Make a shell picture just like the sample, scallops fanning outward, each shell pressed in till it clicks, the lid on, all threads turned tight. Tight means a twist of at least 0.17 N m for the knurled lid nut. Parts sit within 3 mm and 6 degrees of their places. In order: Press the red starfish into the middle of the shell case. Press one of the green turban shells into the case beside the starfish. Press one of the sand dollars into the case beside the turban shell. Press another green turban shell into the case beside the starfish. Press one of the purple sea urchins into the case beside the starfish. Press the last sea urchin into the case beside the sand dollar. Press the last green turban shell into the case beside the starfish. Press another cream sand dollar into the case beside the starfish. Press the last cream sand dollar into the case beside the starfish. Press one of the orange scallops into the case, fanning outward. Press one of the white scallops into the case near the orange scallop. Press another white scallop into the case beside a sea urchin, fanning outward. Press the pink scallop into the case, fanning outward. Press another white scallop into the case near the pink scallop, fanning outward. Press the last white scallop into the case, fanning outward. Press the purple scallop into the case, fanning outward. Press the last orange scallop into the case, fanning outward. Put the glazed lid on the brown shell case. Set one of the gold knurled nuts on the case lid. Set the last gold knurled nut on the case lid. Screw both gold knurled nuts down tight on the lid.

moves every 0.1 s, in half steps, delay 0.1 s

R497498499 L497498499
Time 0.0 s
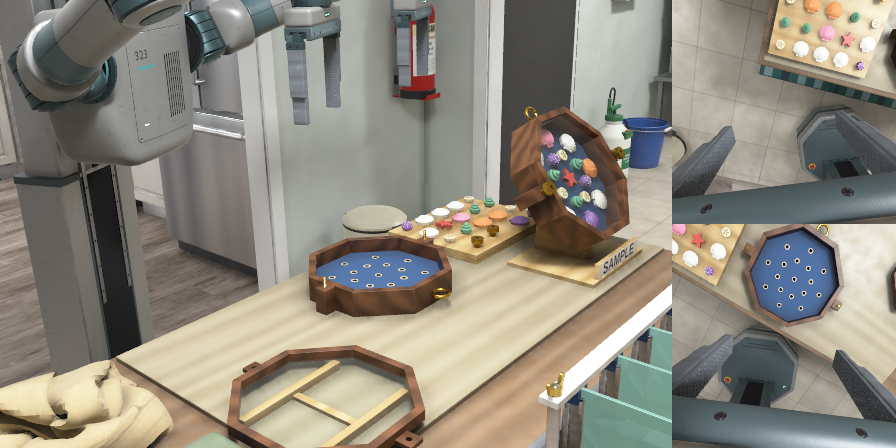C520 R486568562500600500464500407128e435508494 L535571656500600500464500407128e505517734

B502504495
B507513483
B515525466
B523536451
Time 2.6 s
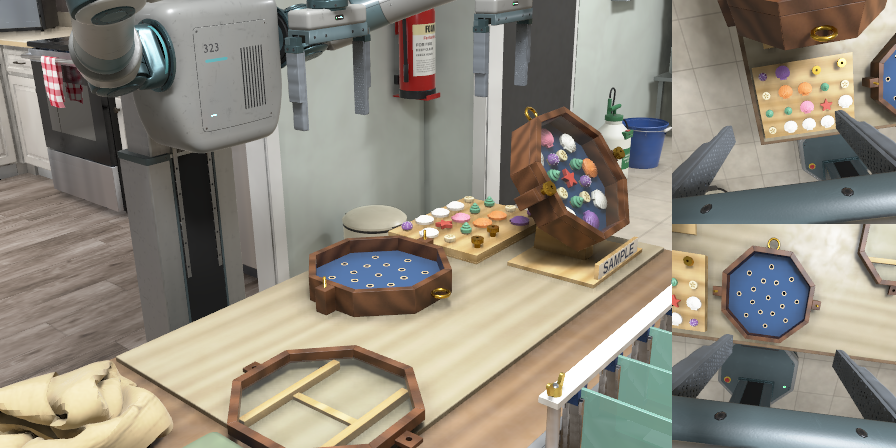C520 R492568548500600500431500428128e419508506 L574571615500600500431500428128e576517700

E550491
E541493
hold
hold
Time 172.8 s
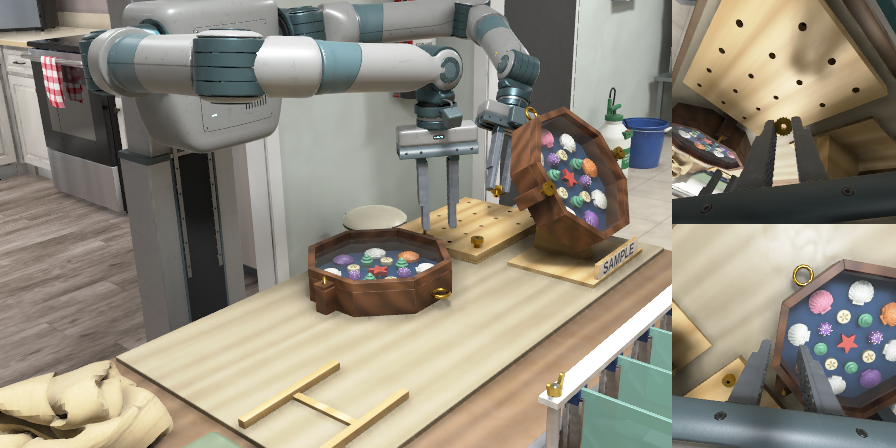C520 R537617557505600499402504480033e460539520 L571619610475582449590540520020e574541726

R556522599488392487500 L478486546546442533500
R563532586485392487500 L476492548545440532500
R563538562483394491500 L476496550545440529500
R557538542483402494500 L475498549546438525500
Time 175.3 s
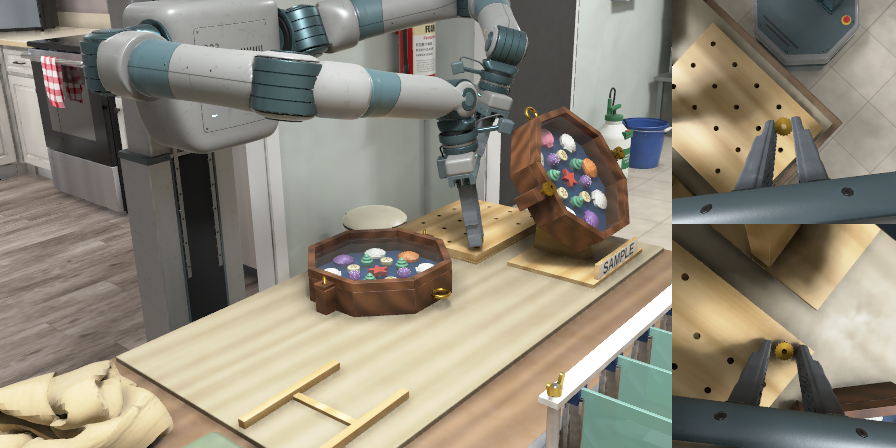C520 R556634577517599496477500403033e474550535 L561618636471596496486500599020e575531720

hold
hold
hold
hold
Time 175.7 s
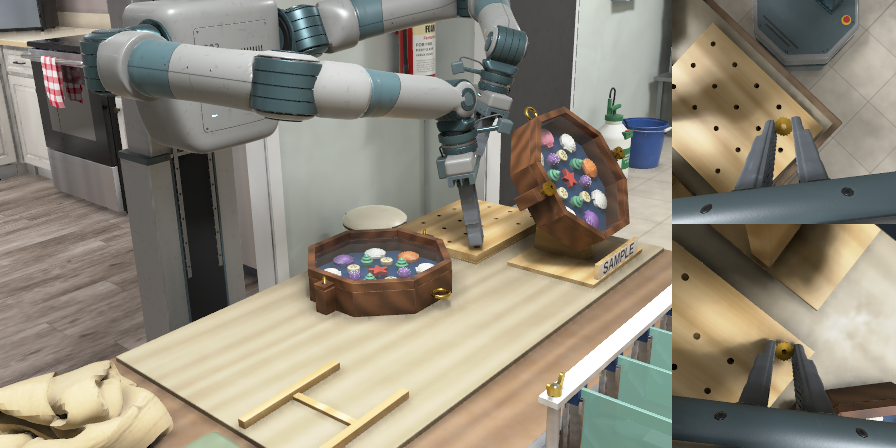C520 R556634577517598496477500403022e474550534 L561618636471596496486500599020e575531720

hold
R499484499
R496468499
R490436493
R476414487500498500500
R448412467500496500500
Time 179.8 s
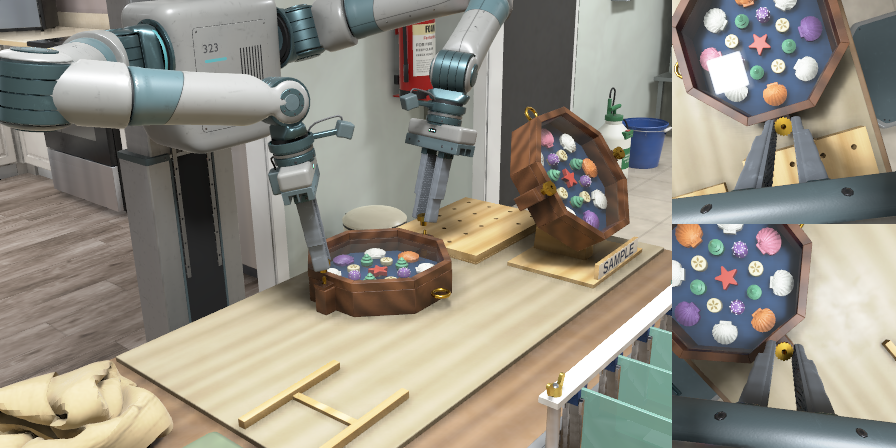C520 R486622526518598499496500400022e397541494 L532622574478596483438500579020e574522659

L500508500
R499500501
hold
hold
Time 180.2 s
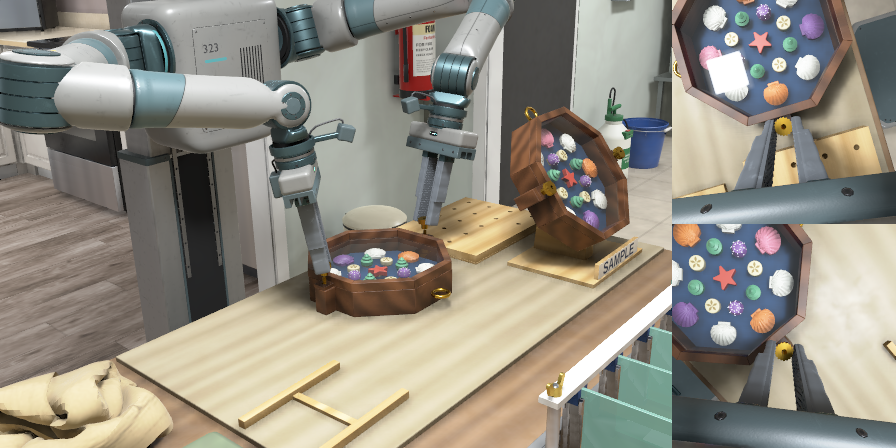C520 R486622526518598499496500400022e397541494 L532623574478596483438500579020e574523658

hold
R500504503 L500504503
R500510503 L500510503
R500514503 L500516503
R499514501 L500516503
L500510503
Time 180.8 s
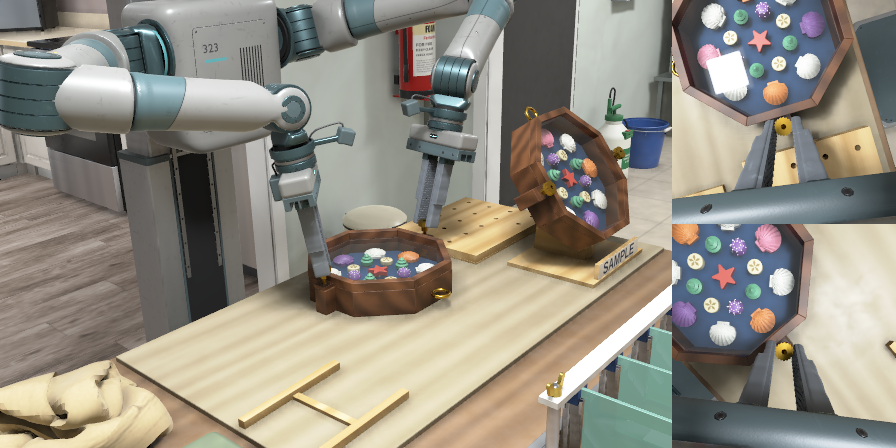C520 R486624526518598499496500400022e397542494 L532625574478596483438500579020e574525658

hold
hold
R499500501500500500510 L500500503500500500510
R499500501500500500508 L500500503500500500509
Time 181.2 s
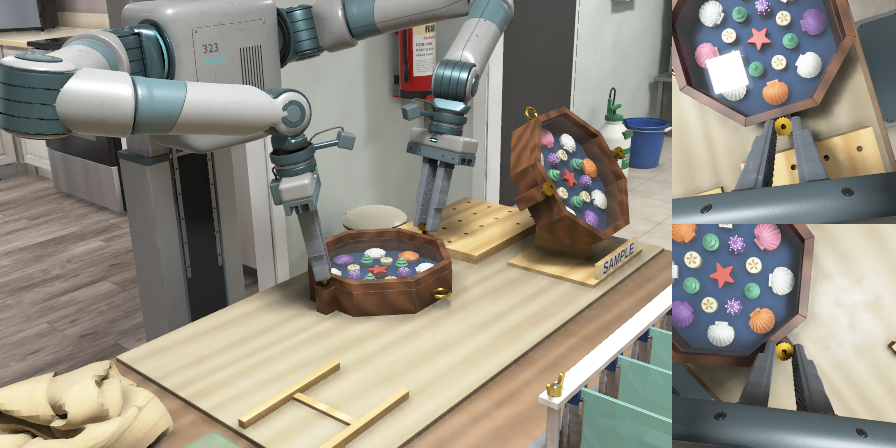C520 R486625526518598499496500400024e397543494 L532626574478596483438500579030e574525658

hold
hold
R500496503499500501500 L499498501500500497500
R500496503500500508500 L499496501507500487500
R500496503500500520500 L497496500517500475500
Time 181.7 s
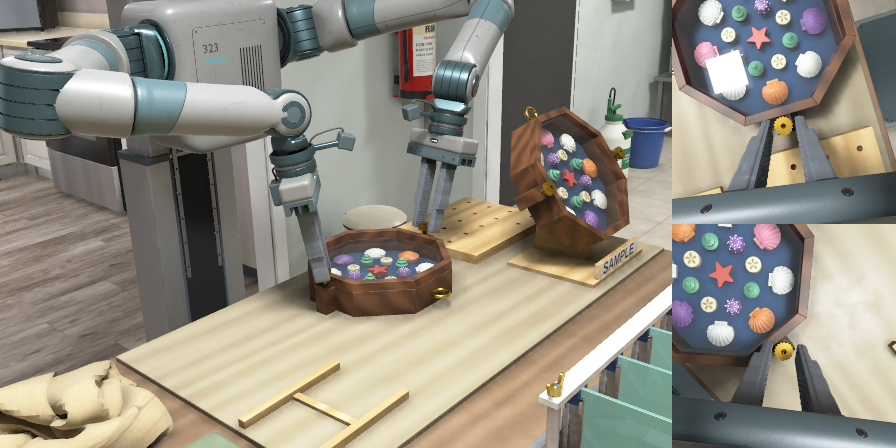C520 R486626526518598499496500400030e397543494 L532626574478596483438500579029e574525658

R501498501501500527500 L497494500526500467500
R500498503501500527500 L496496499528500465500
R500498503500500520500 L500496500520500475500
L499496501510500485500
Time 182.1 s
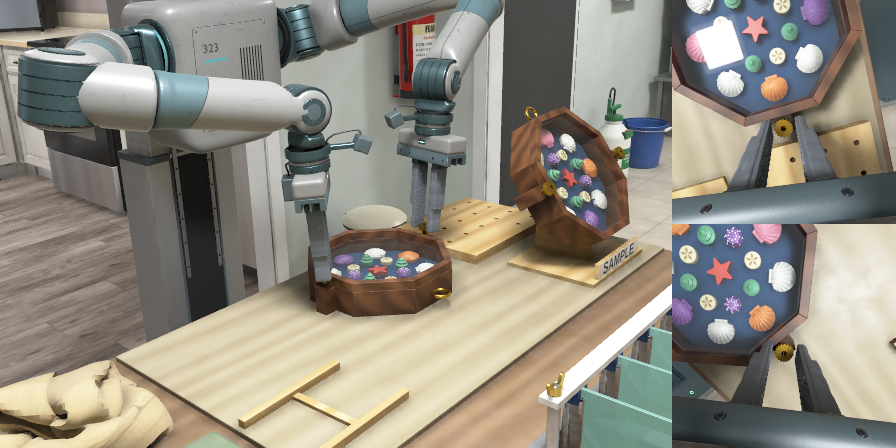C520 R486625526503600500496500400030e407540496 L532626574496600497438500579029e566516642

hold
hold
R499498501500500500500
hold
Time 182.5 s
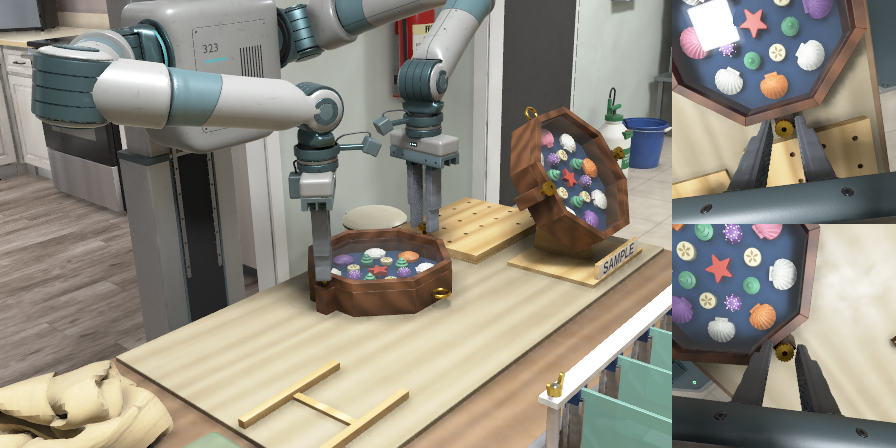C520 R486625527500600499496499400030e409540496 L532625574501600500438501579029e564515640

hold
hold
R500498500500500500480 L500498503500500500481
hold
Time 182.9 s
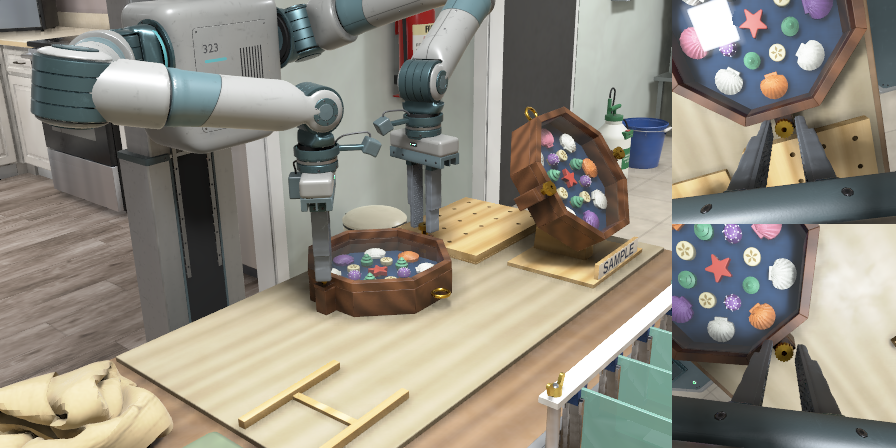C520 R486625526500600500496500400030e409540496 L532625574501600500438500579029e564515640

hold
hold
R499498501500508500500 L500498503500508500500
R499498501500546500500e504494501 L500498503500544500500
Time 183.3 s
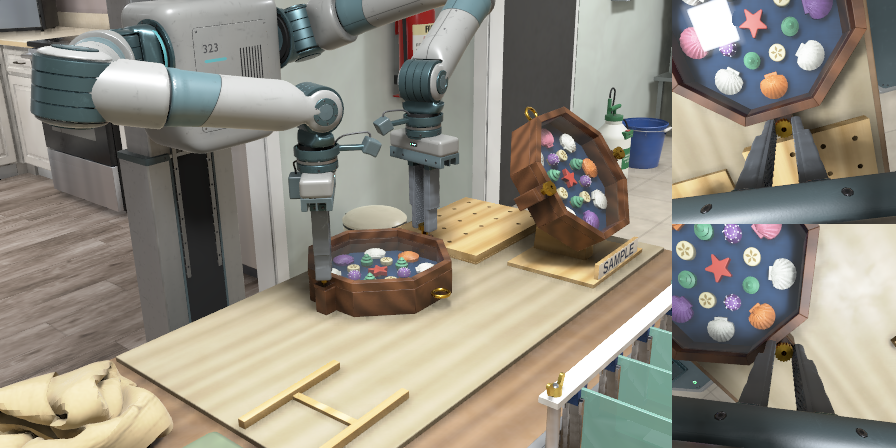C520 R486625526500600500496500400022e408540496 L532625574500600500439500579020e564515640

R499498501500590500500 L500498503500586500500
R499498501500622500500 L500498503500618500500e510522504
R499498501500636500500 L500498503500632500500
R499498501500640500500 L500498503500636500500
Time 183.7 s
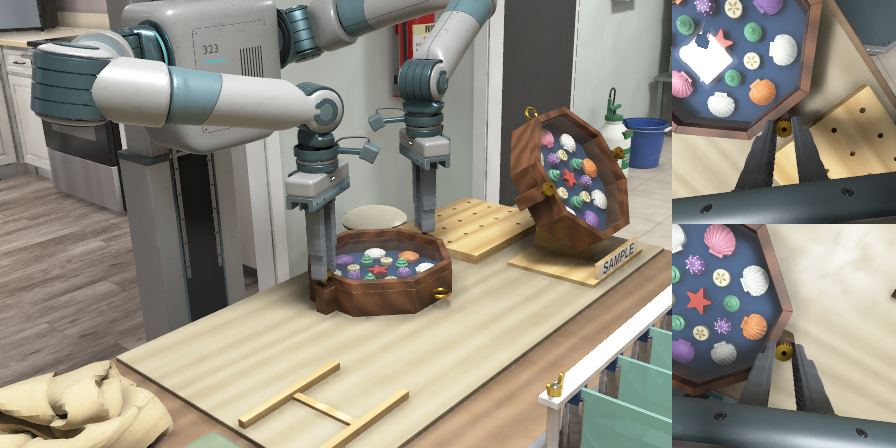C520 R486625526500600500440500420022e409539496 L532625574500600500493500600020e566518641

R499498501500642500500 L500498503500636500500e508522503
R499498501500642500500 L500498503500636500500
R499498501500640500500e503502500 L500498503500636500500
R499498501500640500500 L500498503500636500500
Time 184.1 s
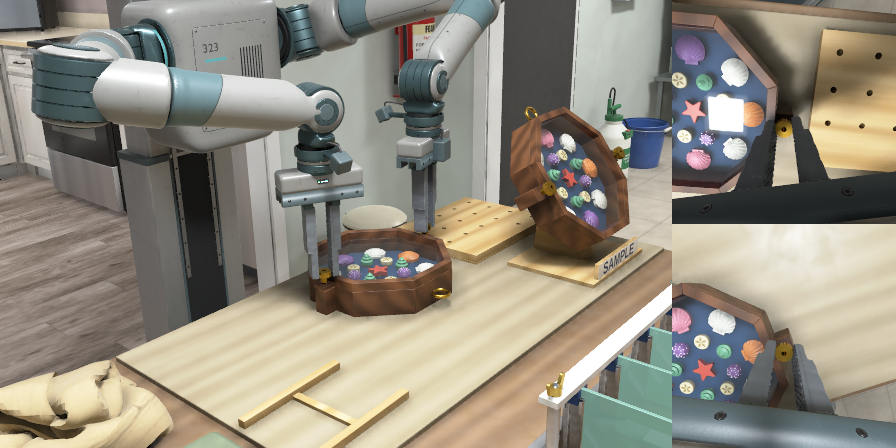C520 R486625526500600500400500490022e409540496 L532625574500600500567500574020e568521642

R499498501500640500500e500496500 L500498503501636499500
R499498501499640499500 L500498503501636499500e504518501
R499498501499640499500 L500498503501634499500
R499498501499640499500 L500498503500634500500
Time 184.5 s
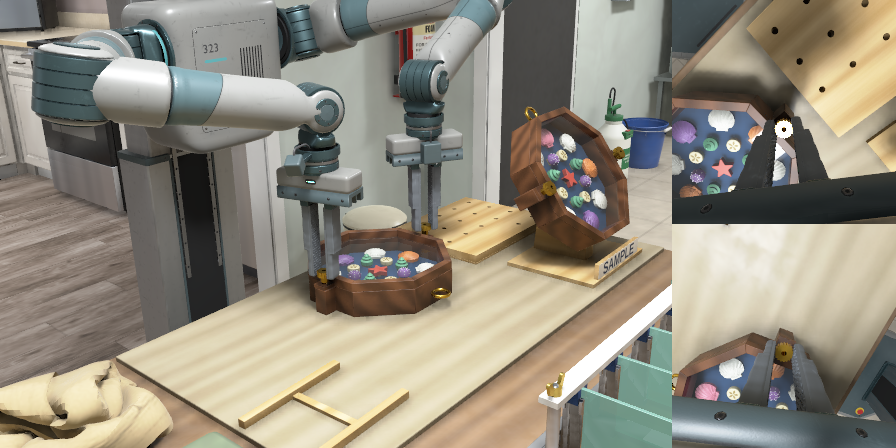C520 R486625526500600500425500566022e409539496 L532625574500600500600500504020e569524643

R499498501499640499500 L500498503500636500500e504514501
R499498501499640499500 L500498503500636500500
R499498501499640499500e504498501 L500498503500636500500
R499498501500642500500 L500498503500636500500
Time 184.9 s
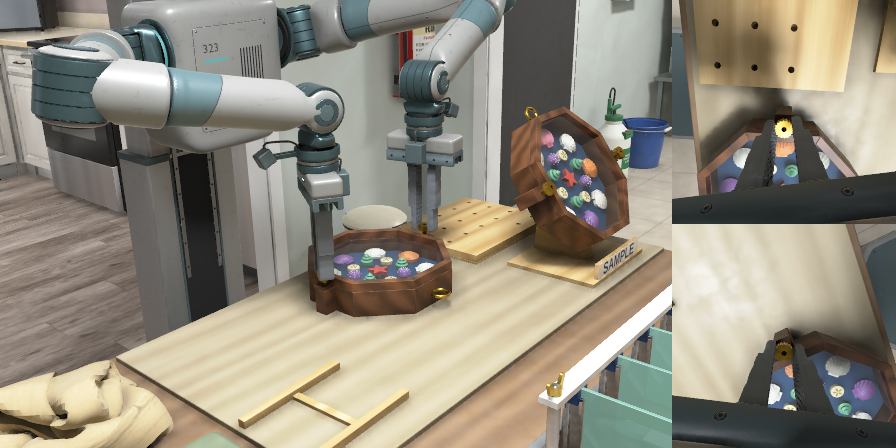C520 R486625526500600500498500600022e409540496 L532625574500600500573500431020e569526644

R499498501500642500500 L500498503500636500500e503512500
R499498501500640500500 L500498503500636500500
R499498501500640500500 L499498501499636499500
R499498501500640500500 L499498501499636499500
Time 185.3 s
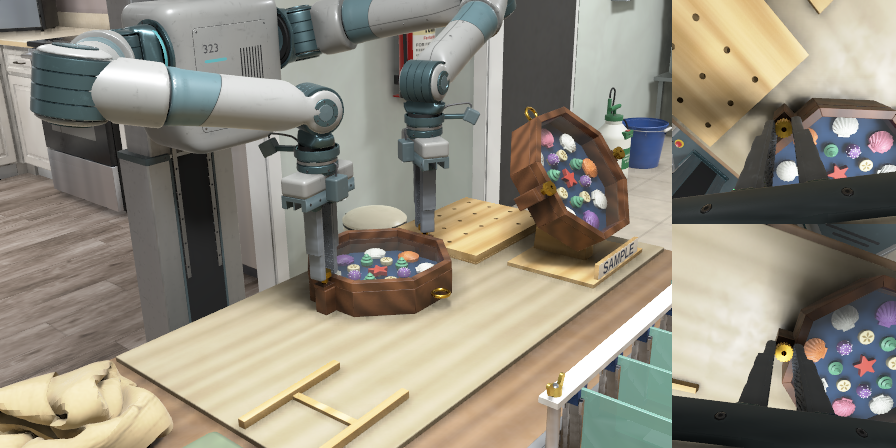C520 R486626526500600500572500569022e408540496 L532626574500600500502500400020e570528644

R499498501500640500500e504502501 L500498503500636500500e501512499
R499498501500640500500 L500498503500636500500
R499498501500640500500 L500498503500636500500
R499498501500640500500 L500498503500636500500e501512499
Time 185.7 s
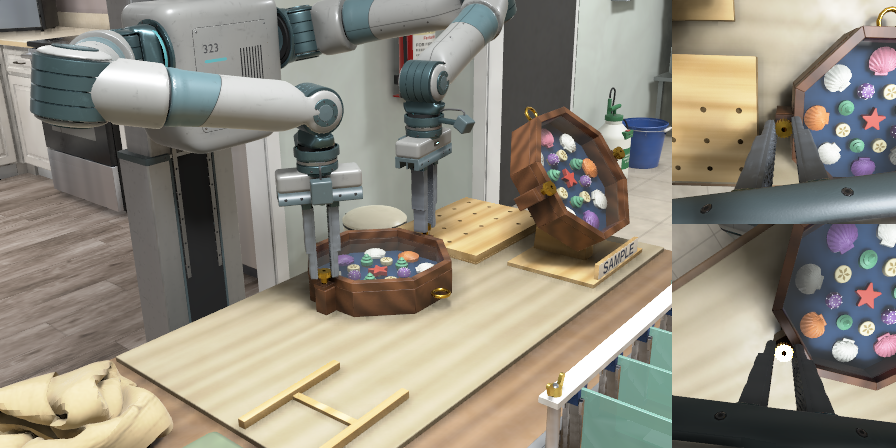C520 R486626526500600500600500494022e408540496 L532626574500600500429500429020e570530644

R499498501500634500500 L500498503500636500500
R499498501500596500500 L500498503500634500500
L500498503500628500500e500510497
L500498503500590500500
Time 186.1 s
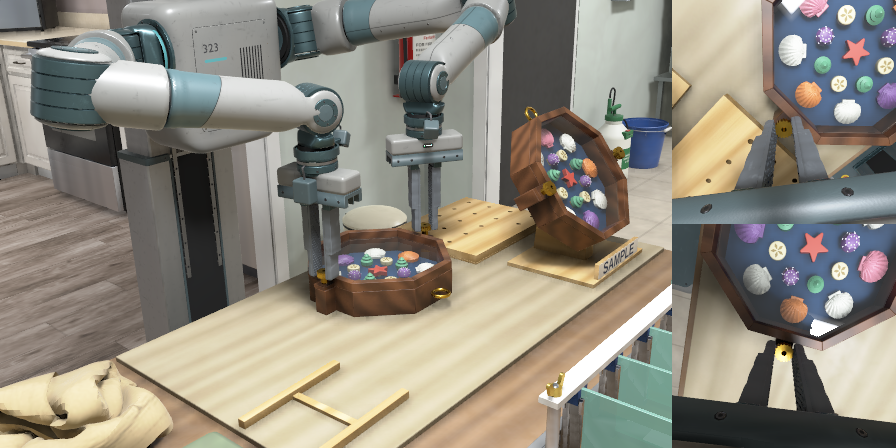C520 R486626526500600500578500438022e408541496 L532626574500600500400500500020e571532645

L500498503500548500500
L500498503500516500500
hold
hold
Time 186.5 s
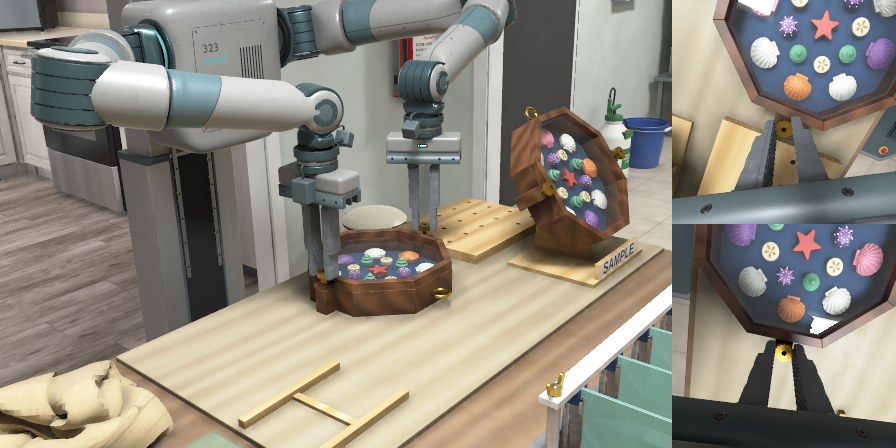C520 R486626526500600500577500436022e408541496 L532626574500600500402500521020e571532645

hold
R499498501500500500510 L500498503500500500510
R499498501500500500508 L500498503500500500509
hold
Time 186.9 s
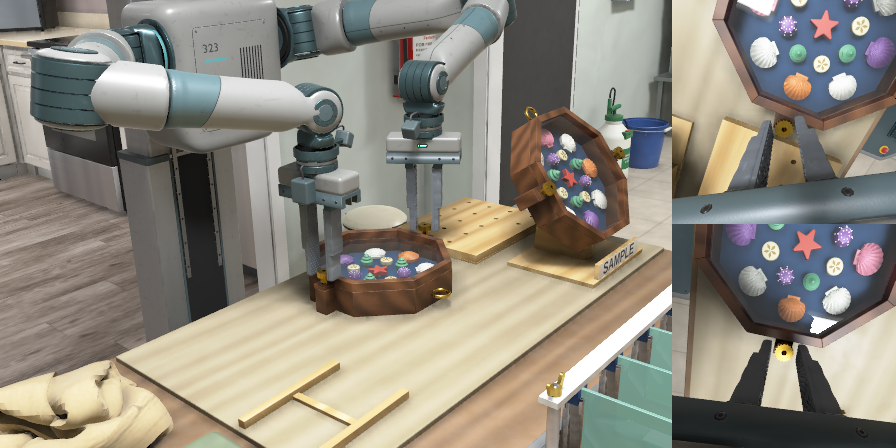C520 R486626526500600500577500436030e408541496 L532626574500600500402500522030e571532645

hold
R500498503500476500500e507498502 L499498501500476500500
R500498503500434500500 L499498501500434500500
R500498503500396500500 L499498501500396500500
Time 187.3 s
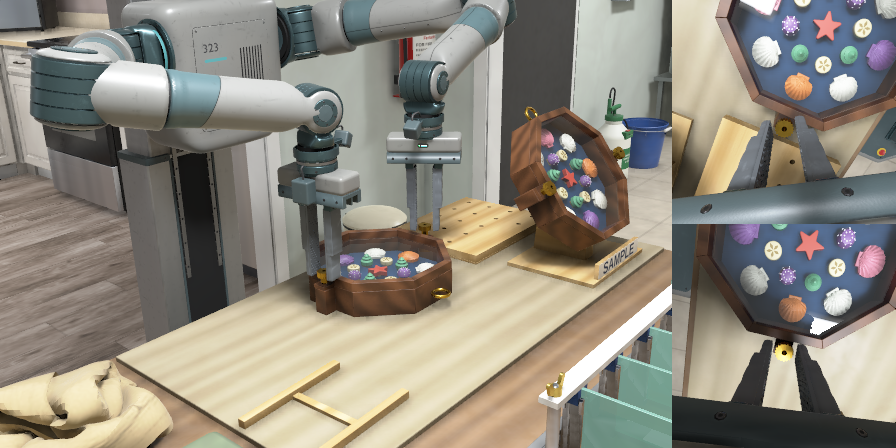C520 R486626526500600500585500447030e408540496 L532626574500600500400500509029e571532645

R500498503500376500500e506498500 L499500501500376500500e497494497
R499498501500370500500 L499500501500368500500
R499498501499368499500 L499498501499366499500
R499498501500366500500 L499498501499366499500
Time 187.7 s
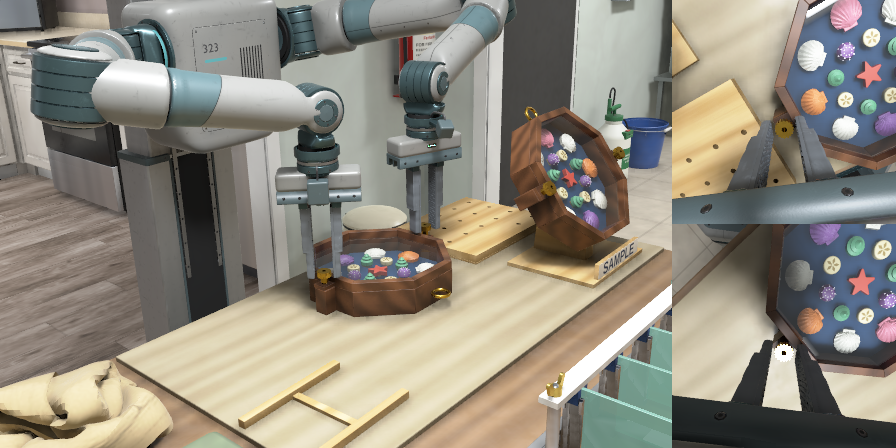C520 R486626526500600500598500519030e408540496 L532626574500600500421500438029e570530644

R500498503500366500500e506500500 L499498501500368500500e497492497
R500498503500366500500 L500498503499368501500
R500498503499366499500 L500498503500366500500
R499498501499368499500e503500500 L500498503500366500500e496492496
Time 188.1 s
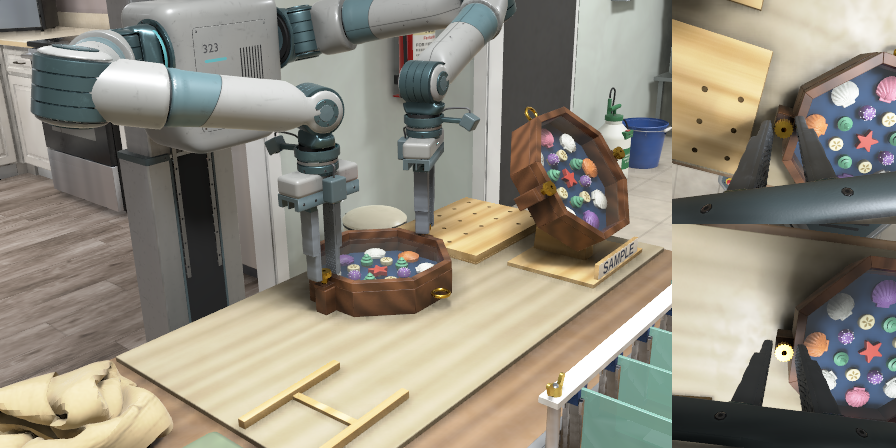C520 R486626526500600500556500583030e408540496 L532626574500600500488500401029e570529644

R499498501500368500500 L499498501500366500500
R499498501500368500500 L499498501500368500500
R500498503500366500500e507498502 L499498501500368500500
R500498503500366500500 L500498503499368499500
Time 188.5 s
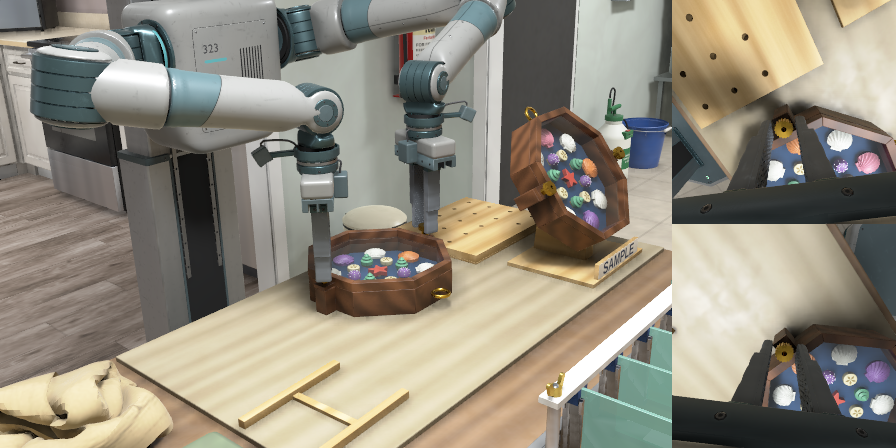C520 R486626526500600500481500598030e408540496 L532626574500600501561500421029e569527643

R499498501500366500500 L500498503499366499500e496488496
R499498501500366500500 L499498504499366499500
R499498501499368499500 L499498501500366500500
R500498503499368499500e504500501 L499498501500366500500e494488494
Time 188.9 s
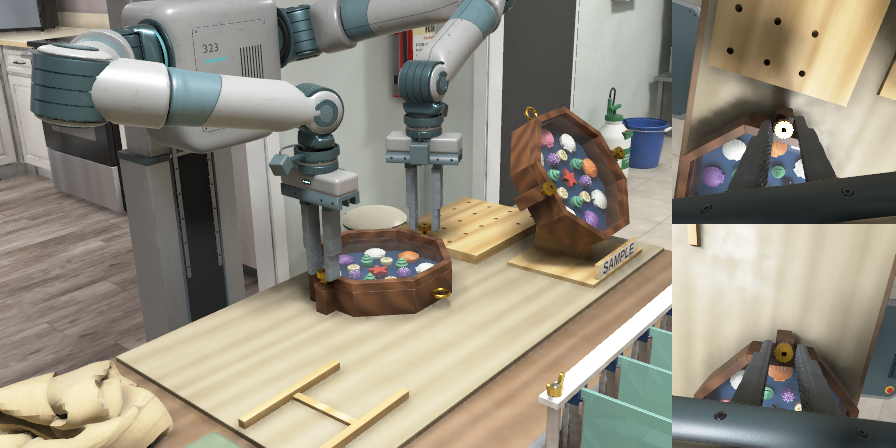C520 R486626526500600500417500556030e408540496 L532626574500600500599500488029e569525643

R500498503500368500500 L499498501500366500500
R500498503499366501500 L499498501500368500500
R499498501499366501500 L499500501500368500500e493486493
R499498501500366500500 L500498503499368499500
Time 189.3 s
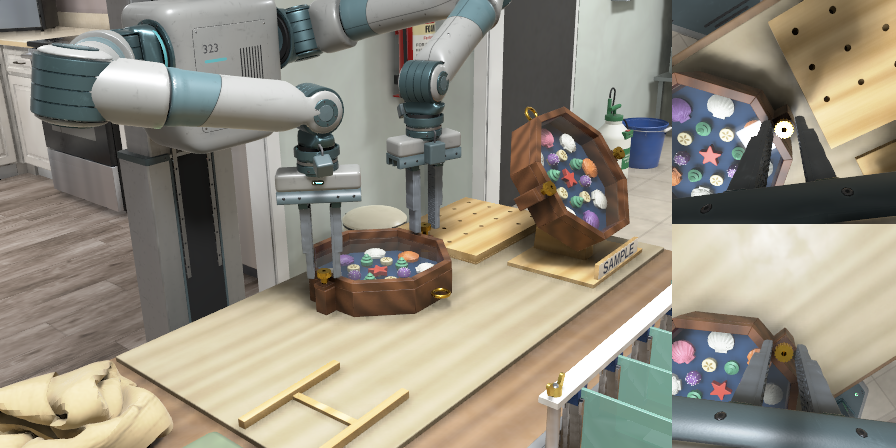C520 R486626526500600500400500491030e409540496 L531626574500600500585500553029e568523642

R499498501500366500500e503500500 L500498503499366499500
R499498501500368500500 L500498503500366500500
R500498503500368500500 L499498501500366500500
R500500503500366500500e507500502 L500500503500366500500
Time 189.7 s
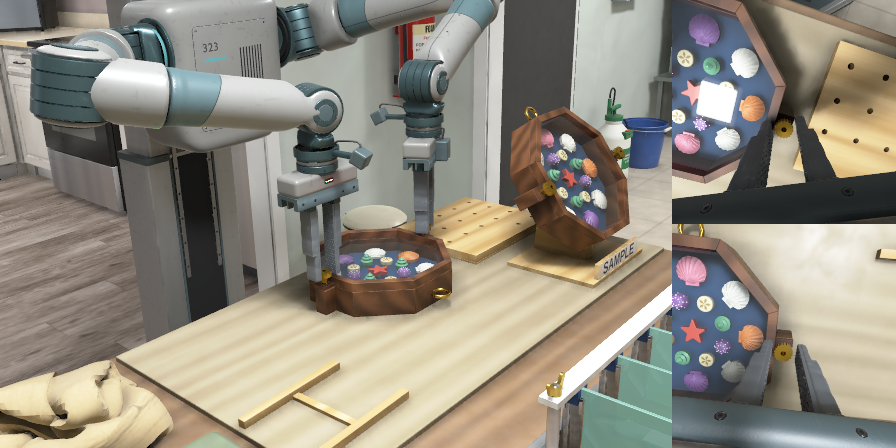C520 R486626526500600500444500417030e408540496 L532626574500600500512500599029e567519641

R500498503500366500500 L499498501500368500500e487482490
R499498501499390499500 L499498501500390500500
R499498501499432499500 L499498501500432500500
hold
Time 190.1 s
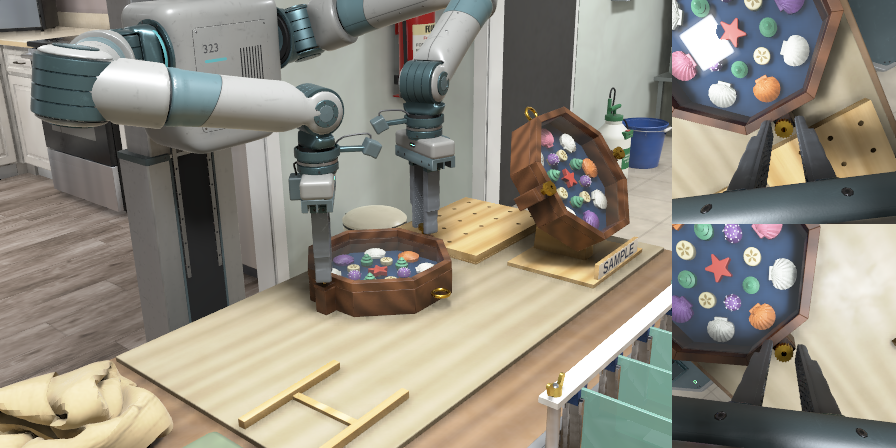C520 R486626526500600500506500400030e408540496 L531626574500600500449500586029e565516640

L500498503
R500498503499500501480 L500498503500500500481
hold
hold
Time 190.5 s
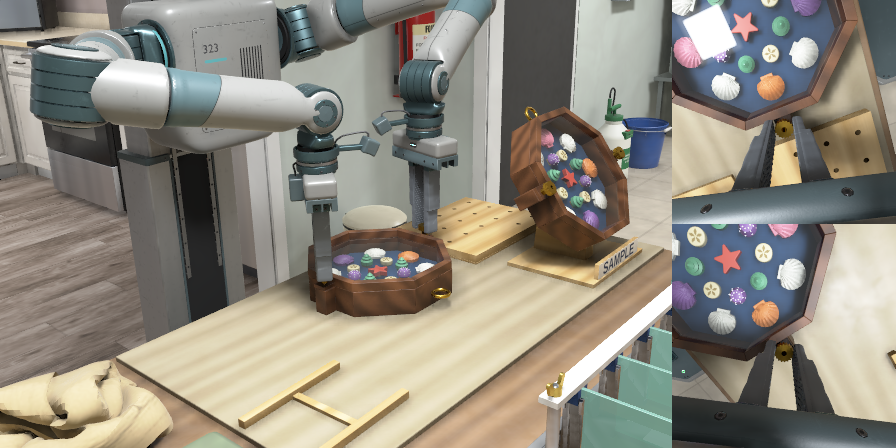C520 R486626526500600500510500400022e409540496 L532626574500600500446500584020e565516640

R499498501500500500500 L500498503
R499498501500524500500 L500498503500524500500
R499498501500564500500 L500498503500564500500
R499498501500604500500e507498502 L500498503500604500500
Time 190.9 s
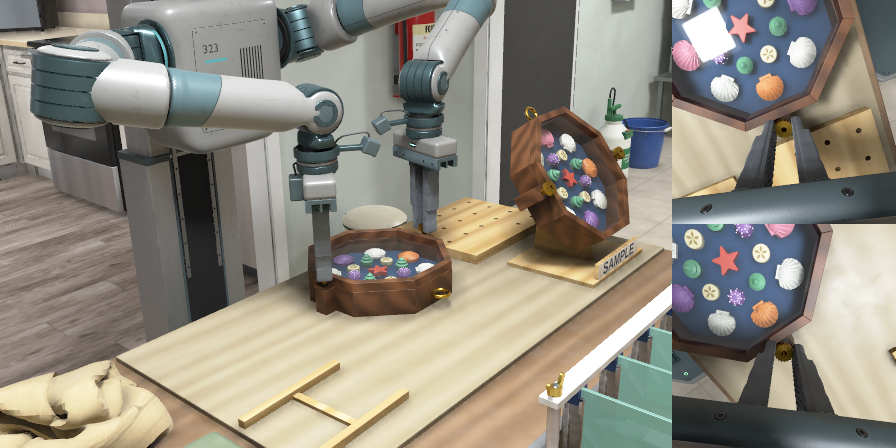C520 R486626526500600500497500400022e408540496 L532626574500600500458500591020e565517640

R499498501500624500500 L500498503500624500500
R499498501500632500500 L500498503500632500500
R499498501500634500500 L500498503500634500500
R499498501500634500500e504502501 L500498503500634500500e506520503
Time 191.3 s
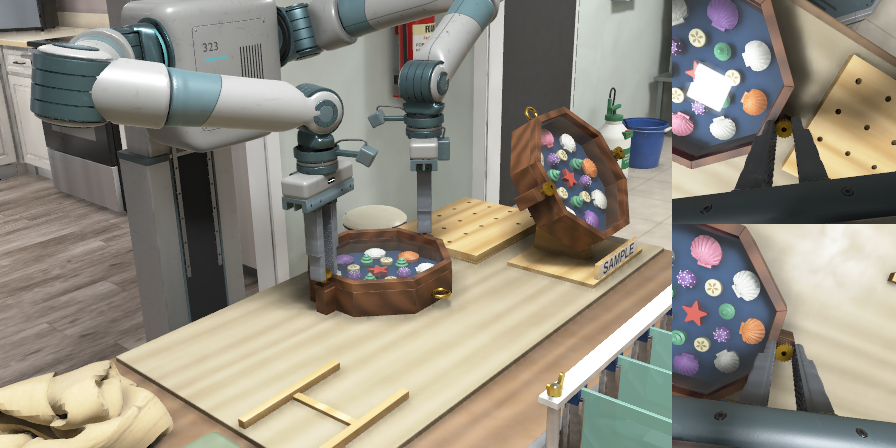C520 R486626526500600500429500429022e409540496 L532626574500600500531500595020e567521641

R499498501500634500500 L500498503500634500500
R499498501500634500500 L500498503500634500500
R499498501500634500500e503500500 L500498503500634500500e506518503
R499498501500634500500 L500498503500634500500
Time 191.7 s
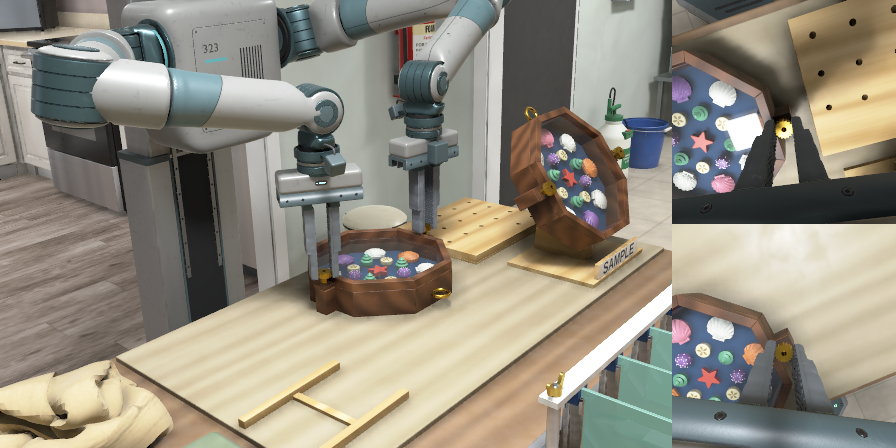C520 R486626526500600500400500490022e409540496 L532626574500600500584500554020e568523642

R499498501500632500500 L500498503500634500500
R499498501500632500500 L500498503500634500500e504516501
R499498501500634500500 L500498503500634500500
R499498501500634500500e503500500 L500498503500634500500
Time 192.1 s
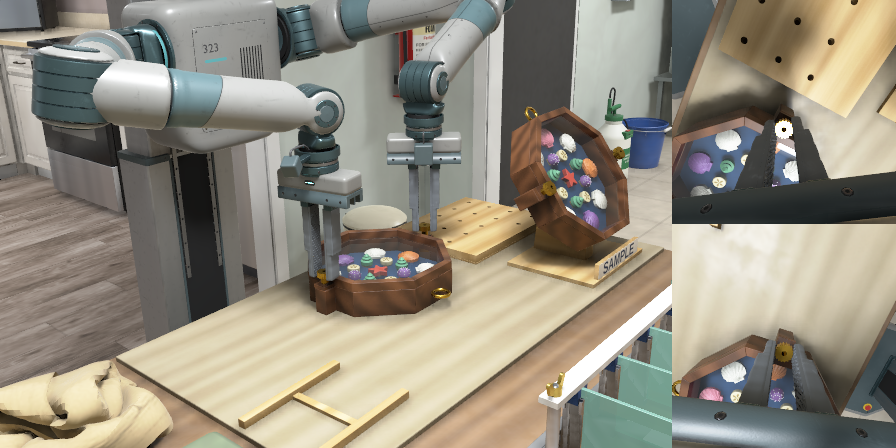C520 R486626526500600500429500570022e409540496 L532626574500600500595500469020e569526643

R499498501500634500500 L500498503500634500500
R499498501500634500500 L500498503500634500500
R499498501500634500500e501500501 L500498503500634500500e501514499
R499498501500634500500 L500498503500634500500
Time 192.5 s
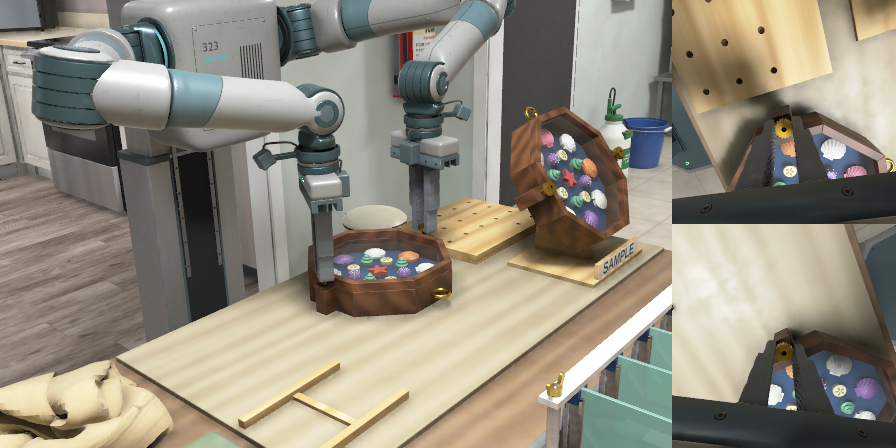C520 R486626526500600500490500600022e409540496 L532626574500600500553500415020e570527644

R499498501500634500500 L500498503500634500500
R499498501500634500500 L500498503500634500500e501514499
R499498501500634500500 L500498503500634500500
R499498501500632500500e500498500 L500498503500634500500
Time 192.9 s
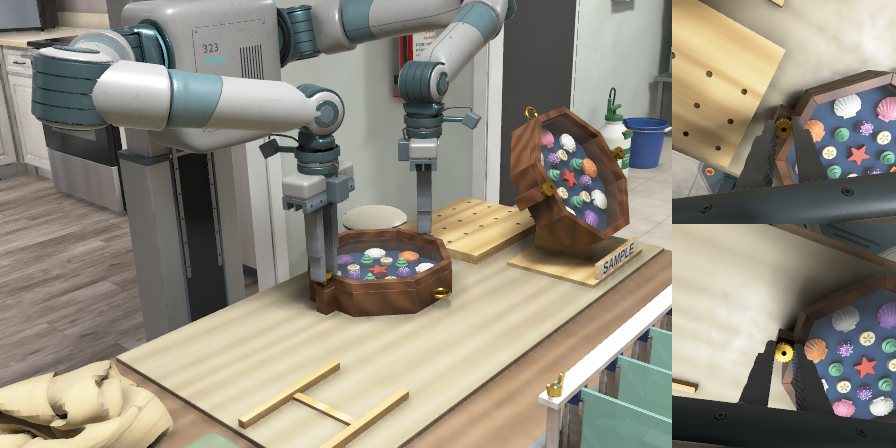C520 R486626526500600500571500570022e409541496 L532626574500600500468500405020e570530644

R499498501500632500500 L500498503500634500500e500510497
R499498501500634500500 L500498503500634500500
R499498501500634500500 L500498503500634500500
R499498501500634500500 L500498503500634500500
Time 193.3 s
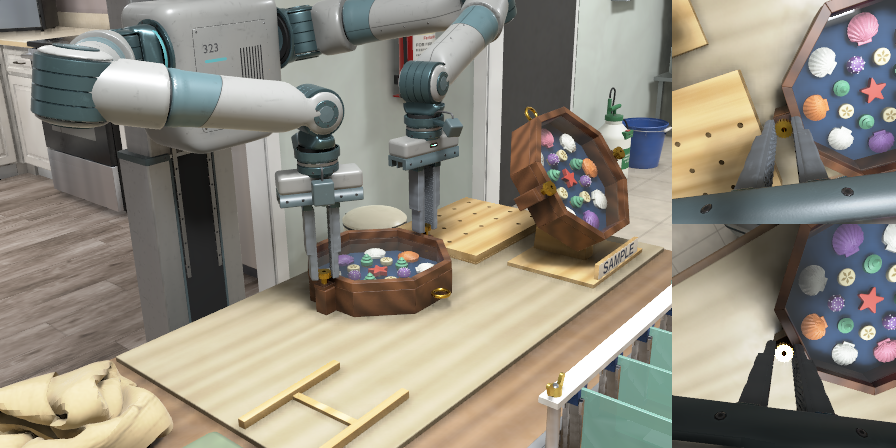C520 R486626526500600500600500500022e409540496 L532626574500600500410500456020e571531645

R499498501500634500500 L500498503500634500500e500508497
R499498501500610500500 L500498503500610500500
R499498501500568500500 L500498503500568500500
hold
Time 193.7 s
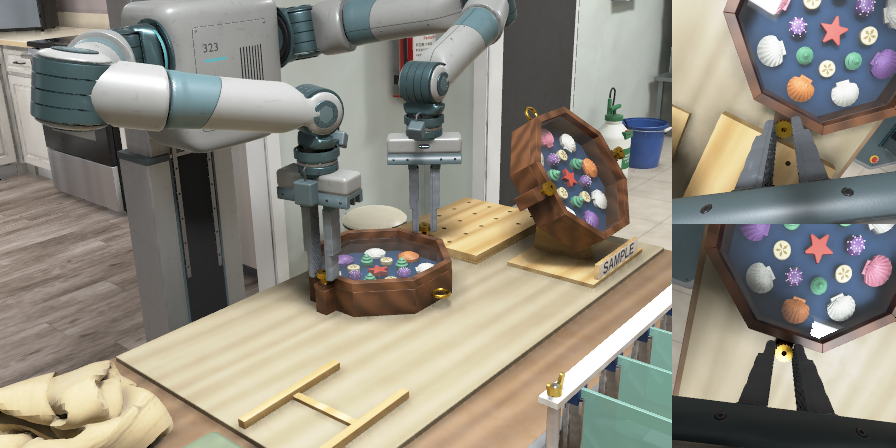C520 R486626526500600500579500439022e408541496 L532626574500600500402500520020e571532645

hold
hold
hold
R500498503500500500510 L500498503500500500510
R500498503500500500508 L500498503500500500509
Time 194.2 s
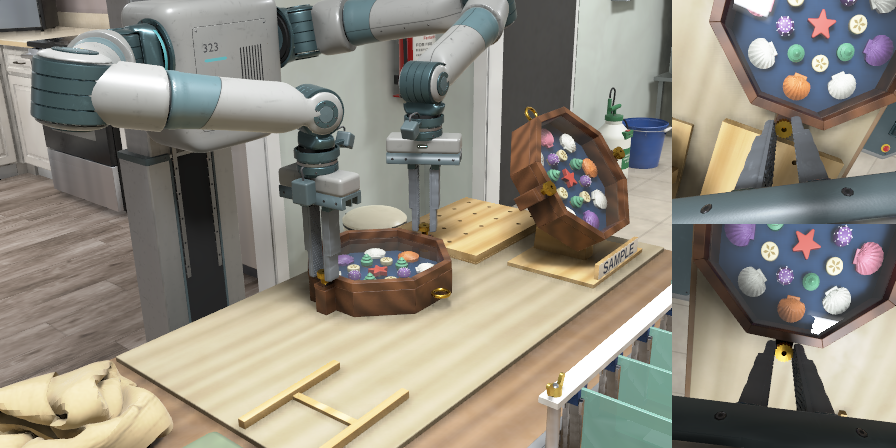C520 R486626526500600500577500436022e408541496 L532626574500600500403500524020e571532645

hold
hold
R499496501499476499500 L499498501500476500500
R499496501499434499500e504496501 L499498501500434500500
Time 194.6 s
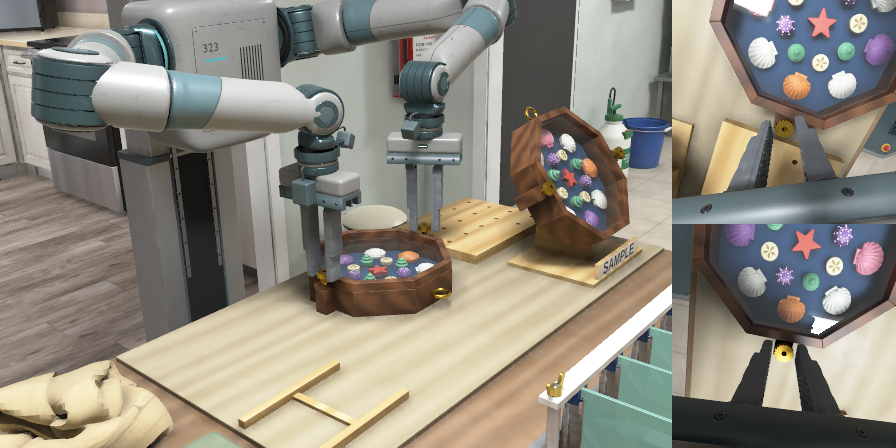C520 R486626526500600501577500436030e408541496 L532626574500600500403500524029e571532645

R499496501499396499500 L499498501500396500500
R500498503500374500500 L499498501500374500500
R500498503499368501500 L499498501500368500500e496494493
R500500503499368501500 L499498501500366500500
